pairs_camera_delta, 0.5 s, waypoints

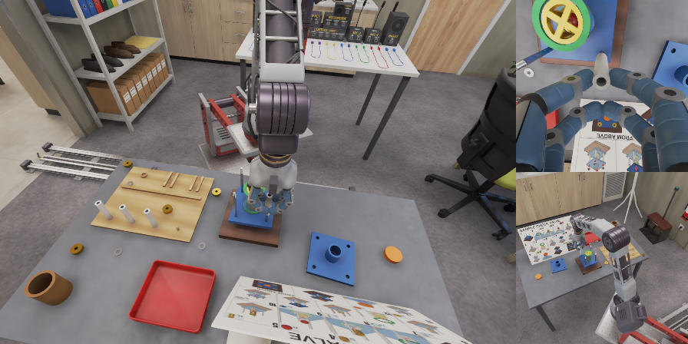R 26 73 541, -4 67 74, 100 7 -1, 11, tips 18 -14 146, 18 14 146, -18 7 144, -18 -6 144. Base. Camera 1422, 4 -68 -73

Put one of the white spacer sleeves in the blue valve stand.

position x=-1 y=+28 z=+30 rotation rx=-0.1 ry=+0.0 rz=+0.0 grip=-11 thumb thumb_x=+0 thumb_y=+6 thumb_z=-2 index index_x=+0 index_y=-9 index_z=-3 middle middle_x=+0 middle_y=-3 middle_z=-1 ring ring_x=+0 ring_y=+3 ring_z=-1 | base forward=+0 left=+0 turn_left=+0.0
